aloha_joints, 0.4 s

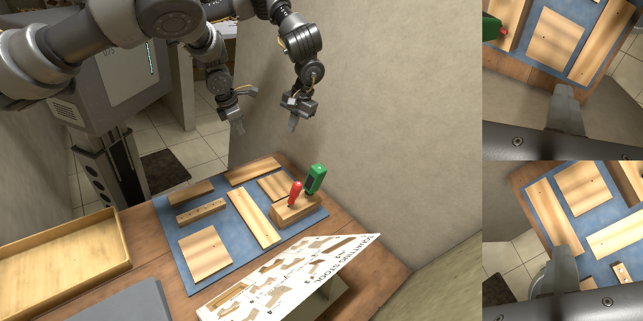R joints 121 -13 -116 109 -47 -5 -6, 451 108 271, 33 25 -91, 61 -80 0, 0. L joints 115 14 -127 79 -63 30 -140, 611 185 286, -1 -2 -100, -91 41 0, 0. Torso joints 808. Base. Camera 654 -505 723, -22 70 -68, 92 37 9
[2.009, 0.241, -2.223, 1.378, -1.102, 0.530, -2.438, 0.00, 2.111, -0.222, -2.030, 1.901, -0.819, -0.096, -0.101, 0.00, 0.808, 0.000, 0.000, 0.000]

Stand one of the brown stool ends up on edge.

[1.975, 0.243, -2.240, 1.351, -1.083, 0.516, -2.457, 0.00, 2.067, -0.224, -2.063, 1.865, -0.803, -0.115, -0.141, 0.00, 0.808, 0.000, 0.000, 0.000]
